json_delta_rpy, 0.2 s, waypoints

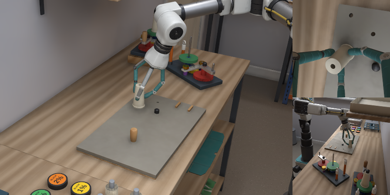R 620 -215 63, 34 1 -94, -89 32 -32, 33, tips 0 -22 199, 20 11 199, -20 12 199. Base. Camera 60 949 746, 37 -80 -47, -89 -44 6

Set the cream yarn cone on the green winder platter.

{"arm": {"position": {"x": -0.2, "y": -2.2, "z": 1.6}, "grip": 0.10, "thumb": {"thumb_x": 0.0, "thumb_y": 12.0, "thumb_z": -3.1}, "index": {"index_x": -15.2, "index_y": -8.6, "index_z": -4.5}, "middle": {"middle_x": 15.6, "middle_y": -8.2, "middle_z": -4.8}}, "base": {"forward": 0.0, "left": -0.1, "turn_left": 0.0}}
